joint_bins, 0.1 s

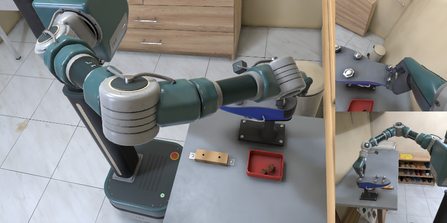R joints 108 37 -122 87 -46 41 133, 585 -60 205, 0 0 -100, 28 96 0, 7, tips 14 31 125, 15 61 127, 7 45 62, -10 43 56, -22 42 51. Torso joints 724. Base. Camera 546 -635 896, -29 55 -78, 95 28 -16

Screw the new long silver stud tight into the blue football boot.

124 128 134 123 131 136 115 24 128 127 128 128 128 128 128 128 128 128 128 128 128 128 128 128 128 128 128
